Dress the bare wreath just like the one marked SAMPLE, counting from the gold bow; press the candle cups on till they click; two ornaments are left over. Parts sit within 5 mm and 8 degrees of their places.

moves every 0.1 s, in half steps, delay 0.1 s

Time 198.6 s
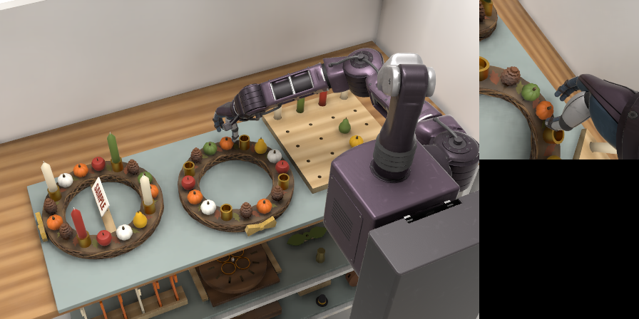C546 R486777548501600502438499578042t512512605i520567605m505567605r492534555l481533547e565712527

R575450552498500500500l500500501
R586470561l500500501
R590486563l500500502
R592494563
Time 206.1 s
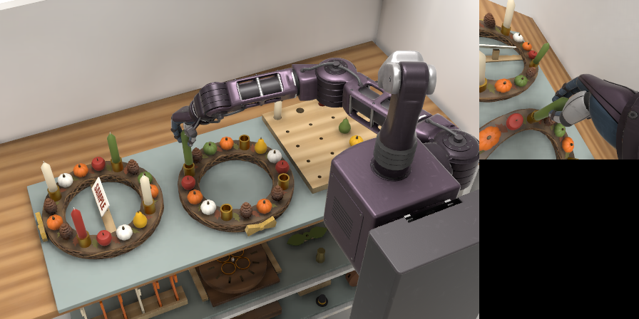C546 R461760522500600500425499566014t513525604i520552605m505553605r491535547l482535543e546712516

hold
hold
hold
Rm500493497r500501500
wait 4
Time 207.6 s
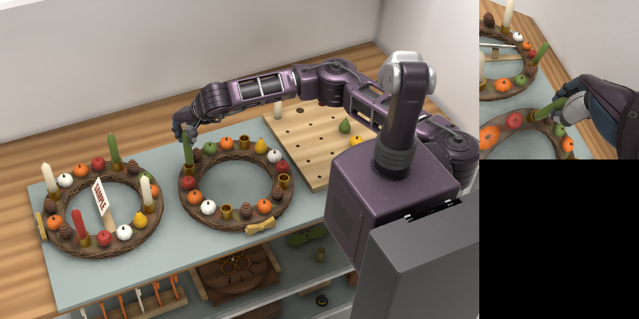C546 R461761522500600500425499566014t513525604i520552605m506553605r491536547l482535543e547712516

R498512500
R500508500
R500506500
R500506500
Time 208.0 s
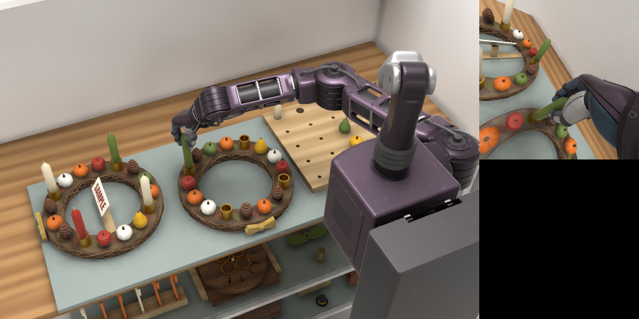C546 R461764523500600500425500566014t513525604i520552605m506553605r491536547l482535543e546714515

R500506498
hold
hold
hold
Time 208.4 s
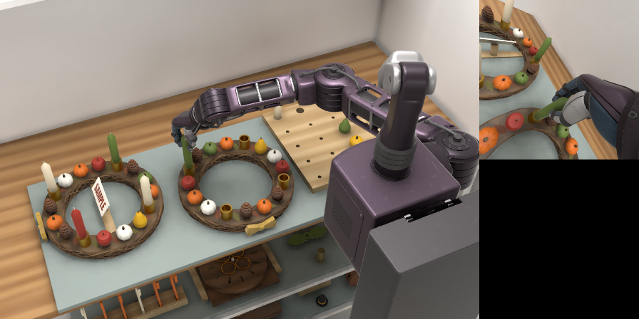C546 R460765523500600500425499566014t513525604i520552605m506553605r491536547l482535543e546714515

R502508498
R502518498e502520500
R500520498e502528498
R500516498e502524498
R500508498e500512498
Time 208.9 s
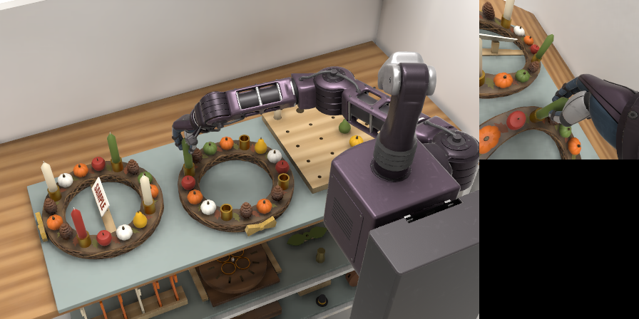C546 R461768523500600500425499566014t513525604i520552605m506552605r491536547l482535543e546718515

hold
hold
hold
Rt500505499i500497499m500497499
Rt500501500i500500501m500499500
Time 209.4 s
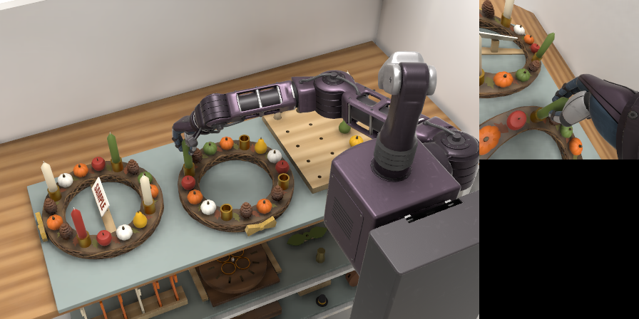C546 R461769523500600500425499566014t513525604i520552605m506552605r491536547l482535543e546719515

Rt500498500i500502500m500502500
Rt500496500i500505500m500505500
Rt500493500i500509500m500509500r500500501l500500501
Rt500493500i500508500m500508500r500497503l501499504
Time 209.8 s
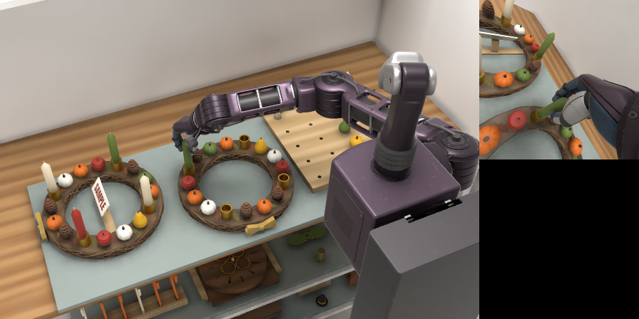C546 R461769523500600500425499566019t513523604i520554605m506554605r491536547l482535543e546719515

Rt500496500m500505500r500499504l500499503
Rm500501500r500499503l501499505
R500488498r500500505
R500470498l501499503
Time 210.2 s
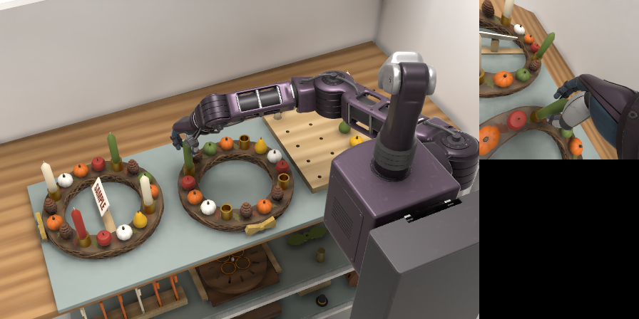C546 R461769523500600500425499566033t513517604i520562605m506562605r491534551l482534546e546719515

R508448504r500500504l500499502
R519430513l500500501
R538436530500502500500r500500501l500500501
R561460553500504500500
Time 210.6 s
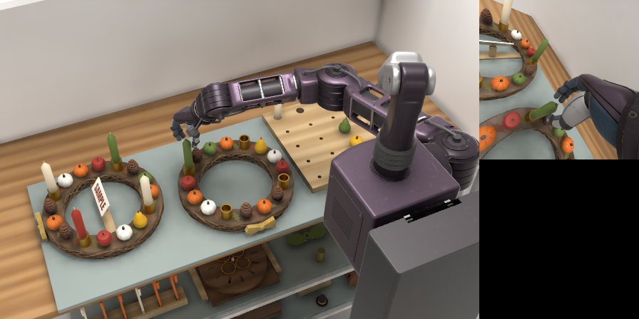C546 R462760524500600501425499566032t513517604i520562605m506561605r491534555l482533550e548714517

R578484568500506500500
R584496573500506500500
R584500573500508498500
R582500573500508498500
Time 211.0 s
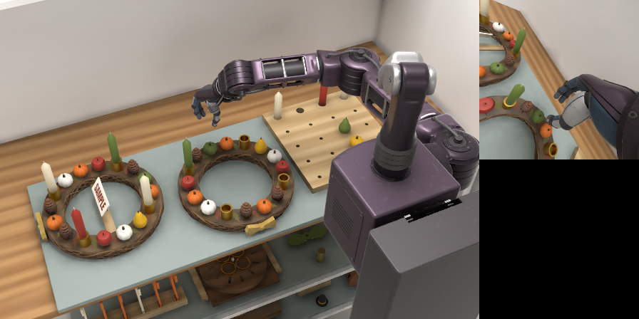C546 R476755537499600501428499569032t513517604i520562605m506561605r491534555l482533550e562711525

R580498574500506500500e573506524
R582498571500506500500e573506520
R582500571500508500500e567504514
R580498572500508500500e563502510
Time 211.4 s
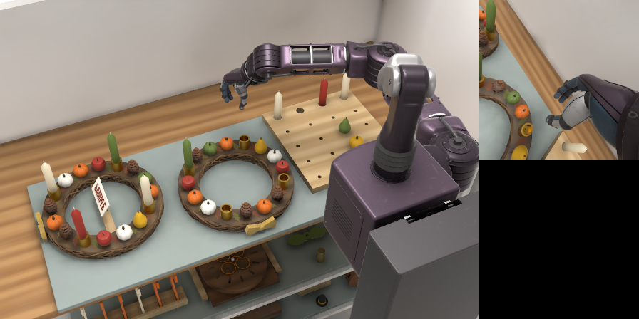C546 R493755553500600501431499572032t513517604i520562605m506561605r491534555l482533550e577712530

R580500572500506500500
R582502571500506498500
R576516568500506498500
R570540562500506500500
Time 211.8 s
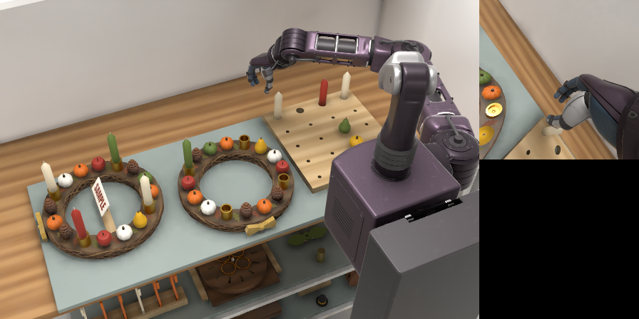C546 R509755569500600500435499576032t513517604i520562605m506561605r491534555l482533550e590712532

R551564545500506500500
R527584524
R508586508
R500568498
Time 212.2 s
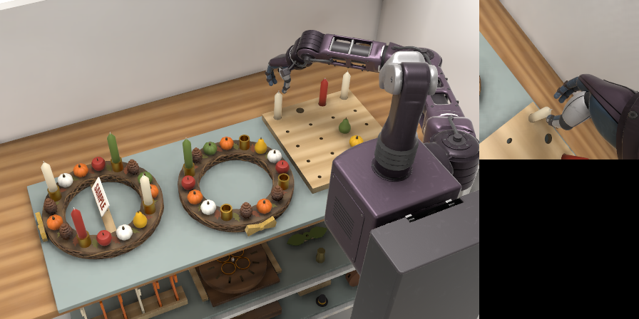C546 R520767579500600500438500578032t513517604i520562605m506561605r491534555l482533550e596718532

R500546496
R500530496
R500518498
R498506498
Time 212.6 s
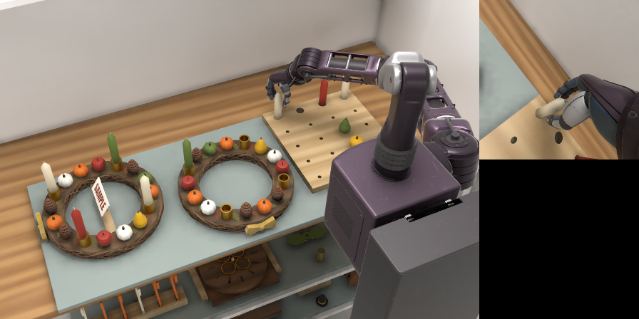C546 R521778579500600500437500578032t513517604i520562605m506561605r491534555l482533550e595724531

hold
hold
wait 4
R498498496
hold
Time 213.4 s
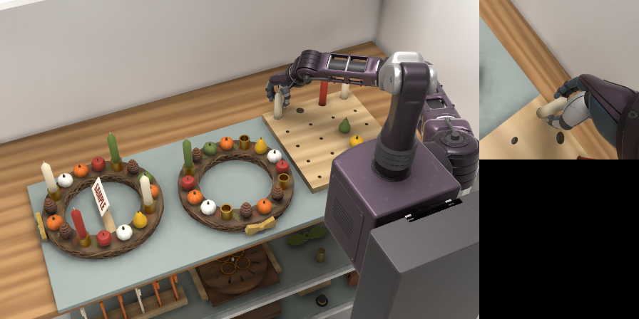C546 R520779579500600500438500578032t513517604i520562605m506561605r491534555l482533550e595724531

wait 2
R498498496t500510500i500495500m500495500
R498498494
Rt500504500i500495500m500495500
Rt500503500i500495500m500495500
Ri500495500m500495500
